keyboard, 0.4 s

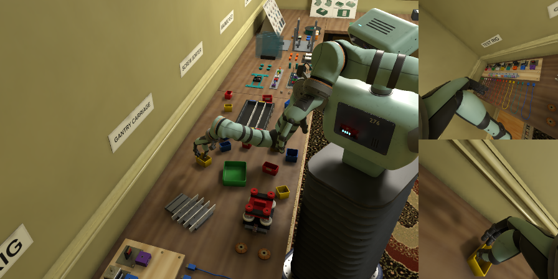R -75 903 1112, -2 100 1, -86 -2 52, 16, tips 13 25 105, 20 53 105, 5 54 106. L 181 471 632, 1 100 0, 76 0 65, 81, tips 13 10 103, 18 -89 104, 3 -90 105. Base. Camera 985, -3 59 81, 100 4 0

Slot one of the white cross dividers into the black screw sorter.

R> a28 f1 s101 e3 l1
